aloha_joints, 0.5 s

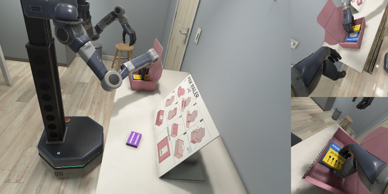R joints 27 53 -61 75 77 -82 -56, 498 -46 57, -1 0 -100, -2 100 0, 50, tips 15 15 124, 21 80 125, 4 80 125, -13 79 122, -28 76 110. L joints 70 52 -52 112 75 -99 -21, 419 266 182, 0 0 -100, -71 71 0, 44, tips 15 -17 125, 21 -76 126, 4 -76 125, -13 -77 121, -27 -79 110. Torso joints 553. Base. Camera 249 -1131 660, 22 80 -56, 97 -17 15
[1.214, 0.909, -0.908, 1.950, 1.309, -1.726, -0.373, 0.46, 0.015, -0.017, 0.125, 0.021, -0.076, 0.126, 0.004, -0.076, 0.125, -0.013, -0.077, 0.121, -0.027, -0.079, 0.110, 0.472, 0.926, -1.068, 1.316, 1.347, -1.435, -0.982, 0.52, 0.015, 0.015, 0.124, 0.021, 0.080, 0.125, 0.004, 0.080, 0.125, -0.013, 0.079, 0.122, -0.028, 0.076, 0.110, 0.553, 0.000, 0.000, 0.000]

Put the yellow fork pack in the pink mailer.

[1.213, 0.909, -0.908, 1.949, 1.309, -1.725, -0.373, 0.46, 0.015, -0.017, 0.124, 0.020, -0.076, 0.125, 0.004, -0.076, 0.125, -0.013, -0.076, 0.121, -0.027, -0.079, 0.110, 0.482, 0.892, -1.100, 1.289, 1.334, -1.388, -1.025, 0.50, 0.015, 0.014, 0.124, 0.021, 0.081, 0.125, 0.004, 0.081, 0.125, -0.013, 0.080, 0.122, -0.028, 0.077, 0.110, 0.553, 0.000, 0.000, 0.000]
